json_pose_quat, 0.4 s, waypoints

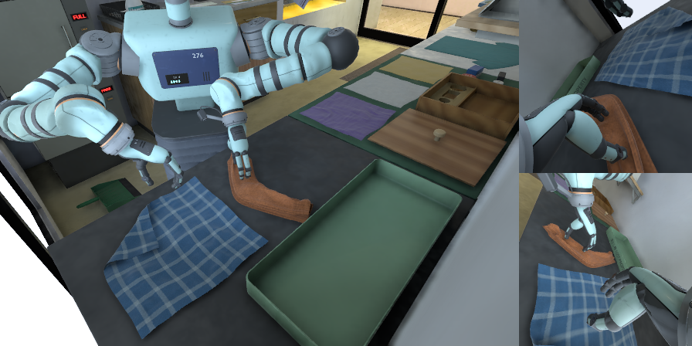R 561 -80 892, 0 0 -100, 21 98 0, 40, tips 13 13 104, 18 66 105, 3 66 106. L 456 100 813, 1 0 -100, -99 -16 -1, 55, tips 13 -5 105, 18 -73 105, 3 -73 106. Base. Camera 1064 33 1310, -75 15 -65, 21 98 -1
{"right": {"position": [0.561, -0.080, 0.892], "rotation": [0.002, -0.105, -0.994, -0.001], "gripper": 0.040, "thumb": [0.013, 0.013, 0.104], "index": [0.018, 0.066, 0.105], "middle": [0.003, 0.066, 0.106]}, "left": {"position": [0.456, 0.100, 0.813], "rotation": [0.005, -0.761, 0.649, -0.004], "gripper": 0.055, "thumb": [0.013, -0.005, 0.105], "index": [0.018, -0.073, 0.105], "middle": [0.003, -0.073, 0.106]}, "base": [0.000, 0.000, 0.000]}

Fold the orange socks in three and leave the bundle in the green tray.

{"right": {"position": [0.561, -0.080, 0.893], "thumb": [0.013, 0.012, 0.104]}, "left": {"position": [0.456, 0.100, 0.793], "index": [0.018, -0.073, 0.106], "middle": [0.003, -0.072, 0.106]}}
